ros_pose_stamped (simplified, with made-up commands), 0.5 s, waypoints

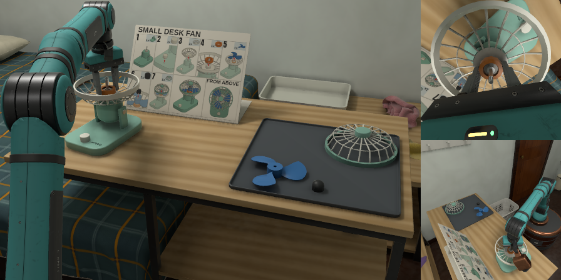R 838 427 932, 0 0 -100, -91 41 0, 47. Base. Camera -206 -525 1506, 76 43 -49, 48 -88 -2
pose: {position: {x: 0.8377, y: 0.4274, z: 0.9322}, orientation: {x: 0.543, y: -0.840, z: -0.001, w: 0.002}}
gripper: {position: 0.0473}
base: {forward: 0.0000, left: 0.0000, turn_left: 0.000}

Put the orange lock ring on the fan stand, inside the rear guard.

pose: {position: {x: 0.8379, y: 0.4277, z: 0.9312}, orientation: {x: -0.029, y: -1.000, z: -0.001, w: 0.001}}
gripper: {position: 0.0376}
base: {forward: 0.0002, left: 0.0001, turn_left: 0.000}
